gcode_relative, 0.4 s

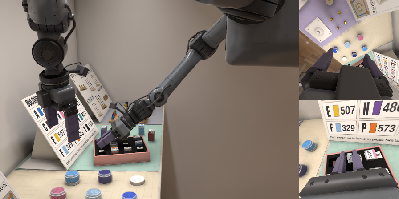R 589 -240 61, 70 38 -60, 48 -88 0, 22. L 483 167 265, 5 -19 -98, 88 -46 14, 94. Base. Camera 18 846 533, 31 -92 -24, -95 -32 -1

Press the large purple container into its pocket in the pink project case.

T1 G91 G1 X5.6 Y-11.1 Z25.2 A-0.7 B0.9 C-1.5 S22.3
